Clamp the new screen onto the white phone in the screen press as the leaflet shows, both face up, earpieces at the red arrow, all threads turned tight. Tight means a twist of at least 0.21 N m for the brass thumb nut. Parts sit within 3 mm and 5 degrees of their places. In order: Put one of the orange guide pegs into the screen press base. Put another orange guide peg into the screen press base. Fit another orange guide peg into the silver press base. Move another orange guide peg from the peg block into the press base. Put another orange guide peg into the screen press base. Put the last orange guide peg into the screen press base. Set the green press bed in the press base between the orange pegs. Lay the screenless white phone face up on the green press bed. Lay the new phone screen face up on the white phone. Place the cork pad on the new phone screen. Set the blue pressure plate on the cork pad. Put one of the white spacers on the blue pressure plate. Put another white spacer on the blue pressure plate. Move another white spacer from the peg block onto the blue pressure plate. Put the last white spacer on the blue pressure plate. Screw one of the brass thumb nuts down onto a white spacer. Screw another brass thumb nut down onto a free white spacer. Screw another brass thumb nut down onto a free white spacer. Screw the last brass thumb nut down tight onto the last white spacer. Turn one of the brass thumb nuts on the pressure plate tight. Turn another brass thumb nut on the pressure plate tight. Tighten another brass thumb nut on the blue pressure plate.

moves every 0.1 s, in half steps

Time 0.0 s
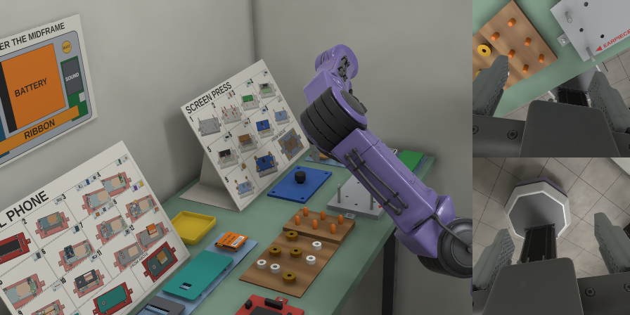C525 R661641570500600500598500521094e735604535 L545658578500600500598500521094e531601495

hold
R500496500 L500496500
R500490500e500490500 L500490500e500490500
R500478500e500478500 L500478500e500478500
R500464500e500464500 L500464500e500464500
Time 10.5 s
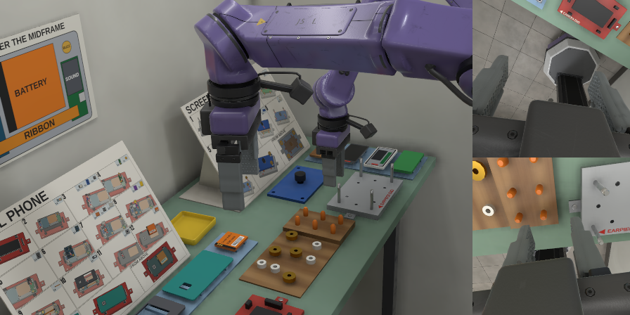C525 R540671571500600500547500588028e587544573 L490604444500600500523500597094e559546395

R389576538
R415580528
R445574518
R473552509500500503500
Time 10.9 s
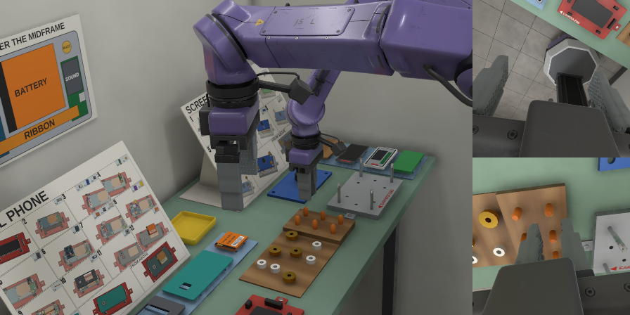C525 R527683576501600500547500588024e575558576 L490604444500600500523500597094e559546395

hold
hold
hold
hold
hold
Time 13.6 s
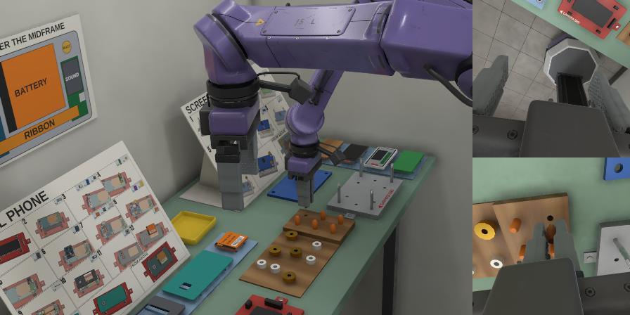C525 R527686576500600500547500588012e573562577 L490604444500600500523500597094e559546395

R554436552
R576452574
R591470588
R599484594
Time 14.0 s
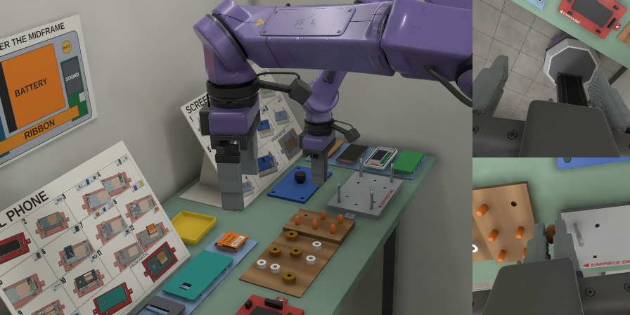C525 R538678587499600500547501588011e583554583 L490604444500600500523500597094e559546395

R602494597
R604504598
R603514595e573502559
R599532592
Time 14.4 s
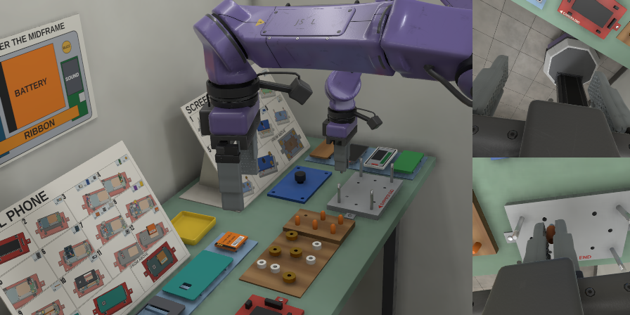C525 R554679603499600499547501588011e595552592 L490604444500600500523500597094e559546395

R590546583
R566556561
R542556540
R520542520
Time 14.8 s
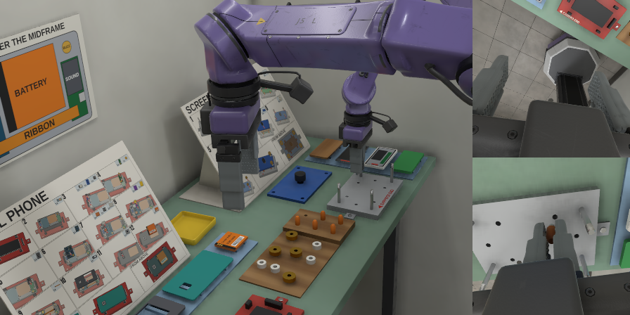C525 R564687612500600499547501588011e601557599 L490603444500600500523500597094e559546395

hold
hold
R503502500
hold
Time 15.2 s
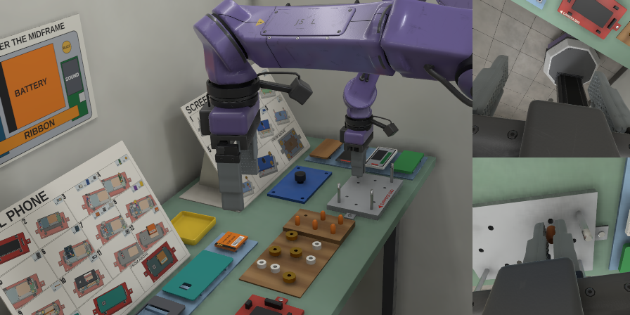C525 R565689613500600500547500588011e600559600 L490604444500600500523500597094e559546395

hold
R498506499
R500512497
R500518497
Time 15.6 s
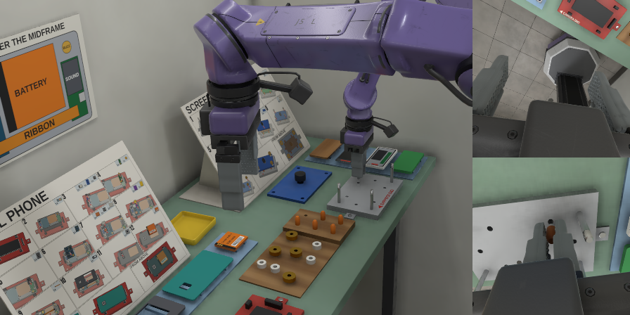C525 R565690612500600500547500588011e599559600 L490604444500600500523500597094e559546395

R501520498
R500522500
R500520500
R499518502
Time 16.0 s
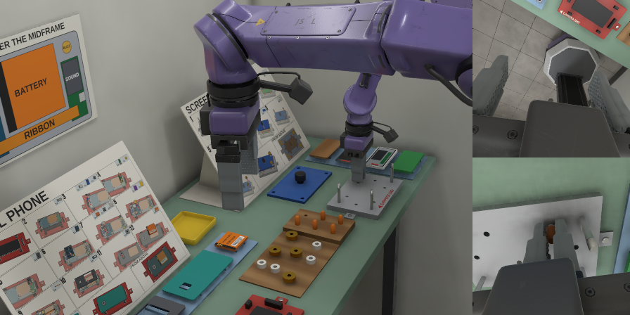C525 R565694612500600500547500588011e598562601 L490604444500600500523500597094e559546395

R499514502
hold
hold
hold
hold
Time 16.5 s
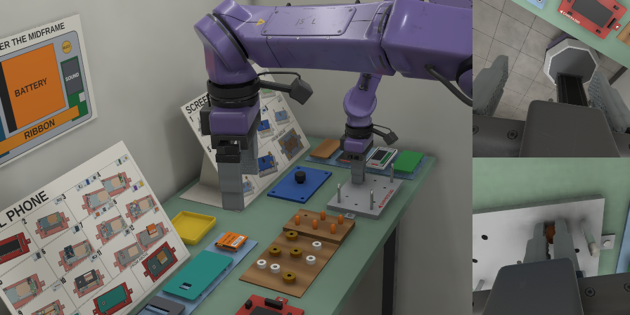C525 R565695612500600500547500588011e597563601 L490604444500600500523500597094e559546395

R499500502500500500513
hold
hold
hold
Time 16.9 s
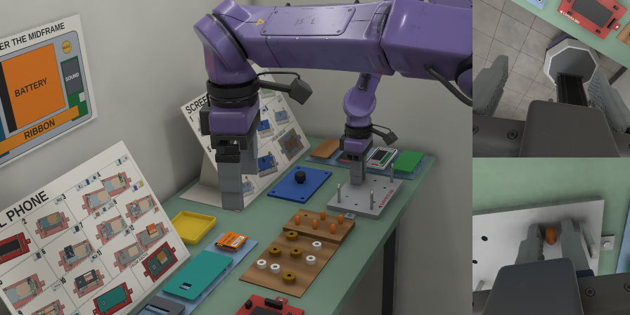C525 R565695613500600500547500588024e597563601 L490604444500600500523500597094e559546395

R501488498
R501470498
R500448497
R500432497
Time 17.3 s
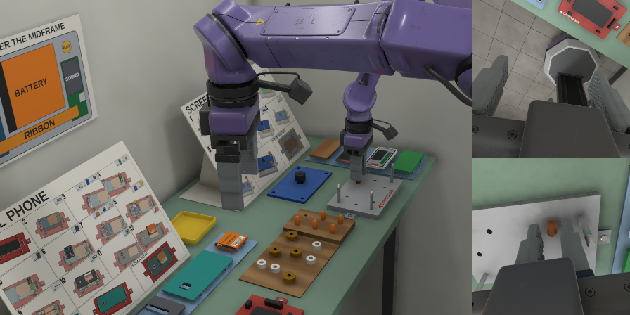C525 R565690612500600500547500588024e598560600 L490604444500600500523500597094e559546395

R486428479
R465434447500502500500e501450463
R444448416500508500500e467458444
R428466391500520500500e441468429
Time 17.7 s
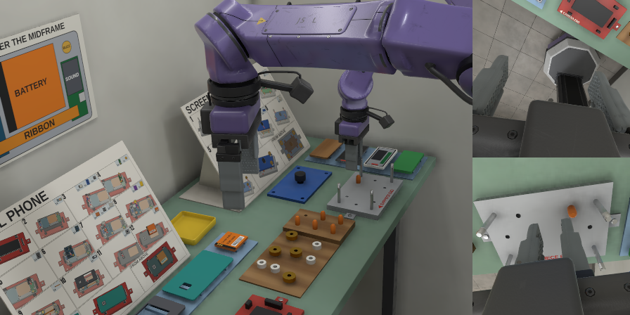C525 R559680605499600500549500587024e600552595 L490603444500600500523500597094e559546395

R419482376500526500500e422478417
R415492368500528500500e418490414
R414498365500528500500
R414502365498528499500
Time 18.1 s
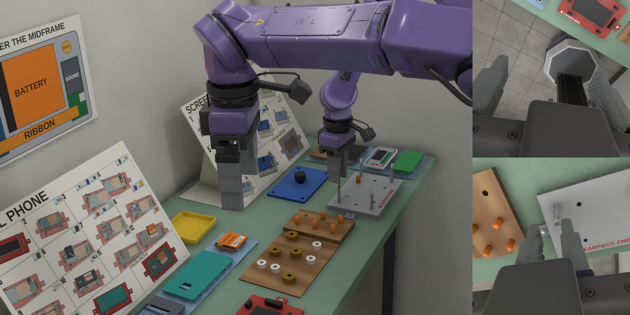C525 R546678585500600501562499579024e587549582 L490604444500600500523500597094e559546395

R416508367497528500500
R418518368497526500500
R427528385499520502500
R445540412499512502500
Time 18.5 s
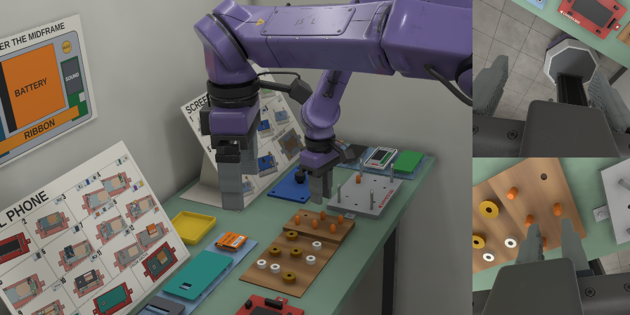C525 R533681565500600501572499570024e575552567 L490604444500600500523500597094e559546395

R464538442
R480526470
hold
hold
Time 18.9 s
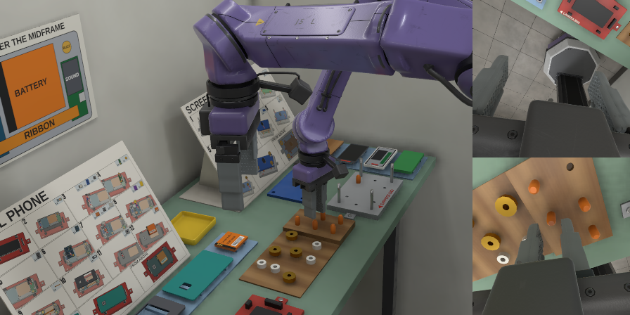C525 R530685560500600500573500568024e570557562 L490604444500600500523500597094e559546395

hold
R500500500
hold
R500506503
R500518503
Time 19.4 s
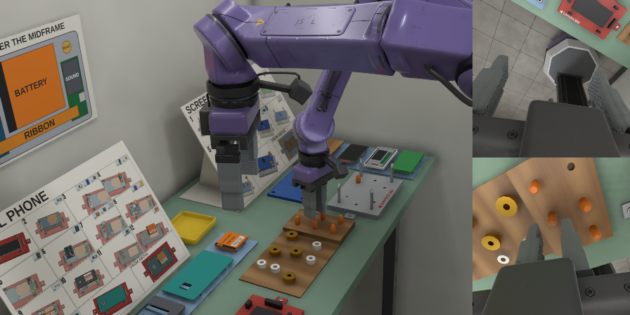C525 R530686560500600500573500569024e570557562 L490604444500600500523500597094e559546395

R500528503
R499534502
R499536502
R500536500
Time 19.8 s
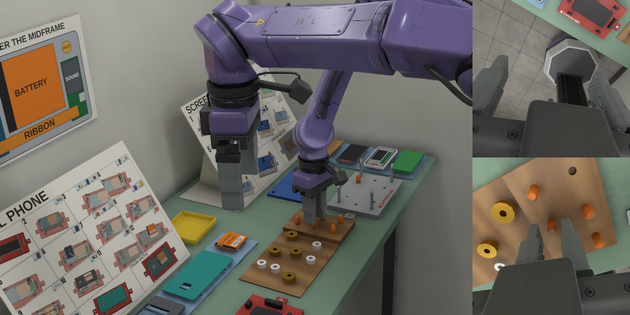C525 R530690560500600500573500569024e568561562 L490604444500600500523500597094e559546395

R500530500
R500522500
hold
R502506501
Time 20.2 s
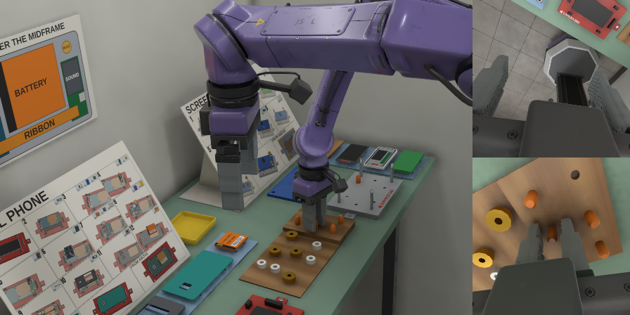C525 R530694560500600500573500569024e566564562 L490604444500600500523500597094e559546395

hold
R500502500
R500500500500500500476
hold
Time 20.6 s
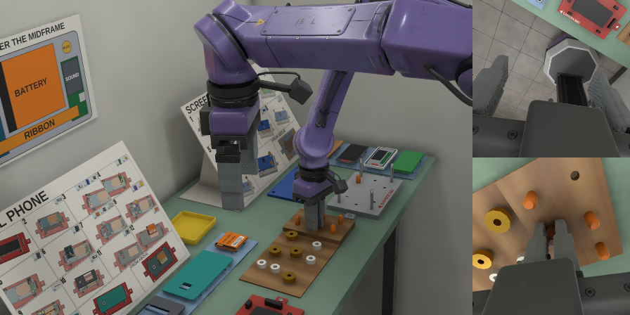C525 R530695561500600500573500569011e566564562 L490604444500600500523500597094e559546395

R500500500
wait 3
R500480500
R500458500
R500422500
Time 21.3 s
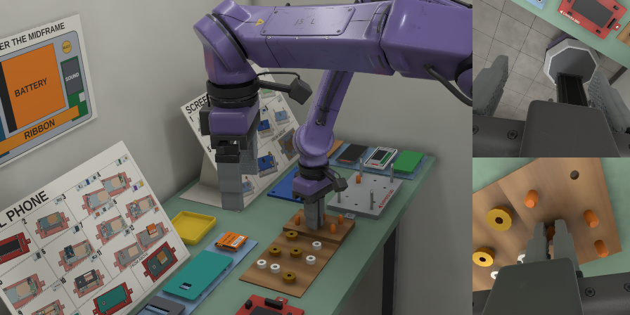C525 R530693561500600500573500569011e567562562 L490604444500600500523500597094e559546395

R505398504e551428512
R517392521
R534404547
R552436576
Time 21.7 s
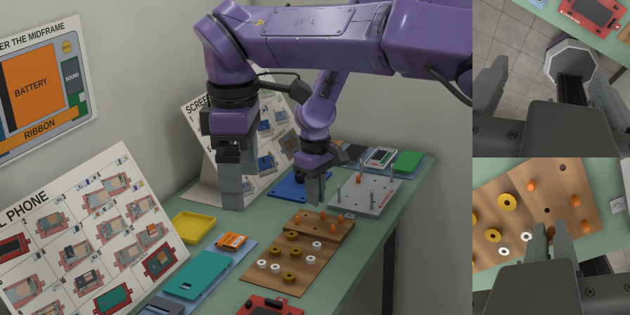C525 R531677563499600500573500569011e576551565 L490604444500600500523500597094e559546395

R568466598
R578488611
R583498618
R585504619
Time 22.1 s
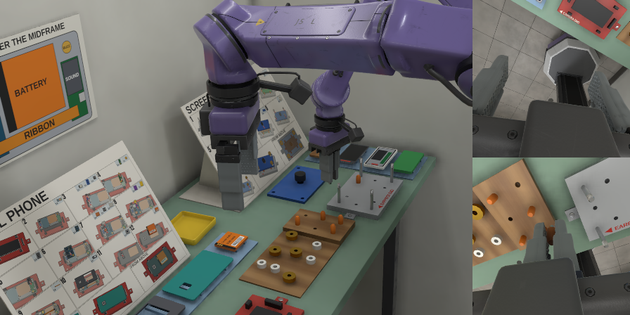C525 R543673579499600500573501569011e586546575 L490604444500600500523500597094e559546395

R581514611
R562548586e519528560
R540582556e480554548
R521594529
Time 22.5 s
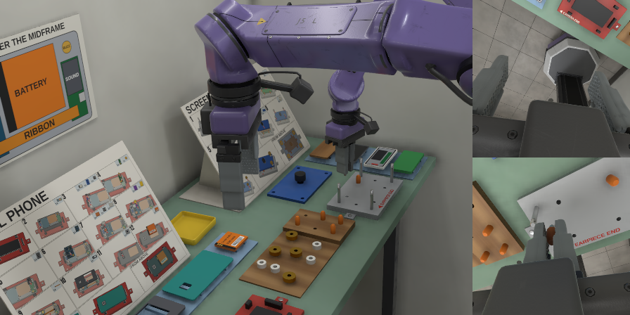C525 R553678594500600499573501569011e591549585 L490603444500600500523500597094e559546395

R509584512
R502554504
hold
hold
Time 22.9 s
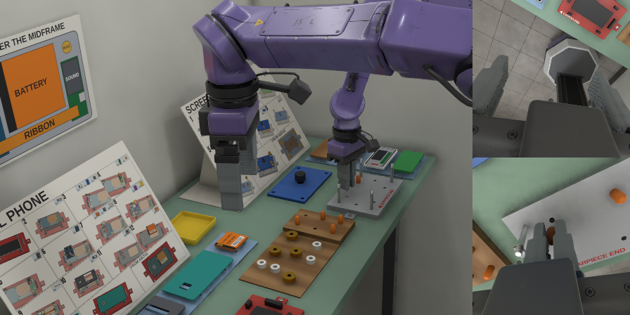C525 R554689595500600500573500569011e585556587 L490604444500600500523500597094e559546395

hold
hold
hold
R500506500
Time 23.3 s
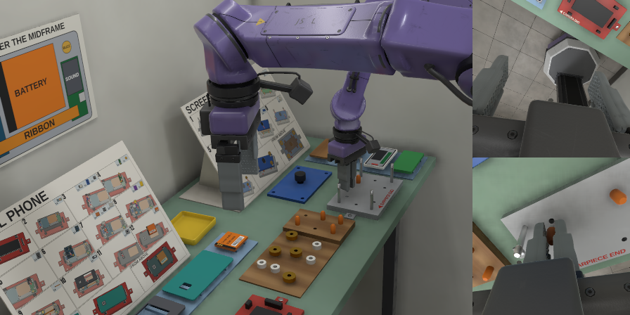C525 R554689595500600500573500569011e585556587 L490604444500600500523500597094e559546395

R500512500
R502518501
R502520501
R500522500
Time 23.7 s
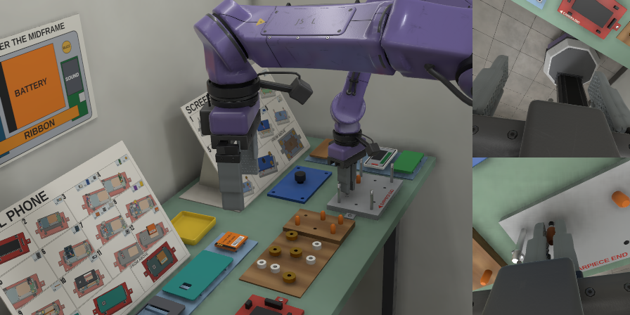C525 R554692596500600500573500569011e584558588 L490604444500600500523500597094e559546395

R500522500
R499518502
R499514502
hold
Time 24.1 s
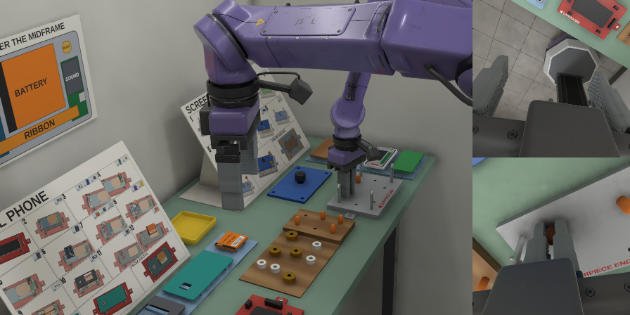C525 R554695596500600500573500569011e582561588 L490604444500600500523500597094e559546395

hold
hold
hold
R499500502500500500513
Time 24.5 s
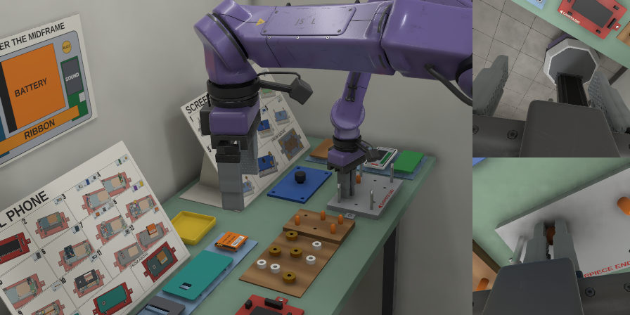C525 R554695596500600500573500569011e582561588 L490604444500600500523500597094e559546395

hold
hold
hold
R501490498
R501472498
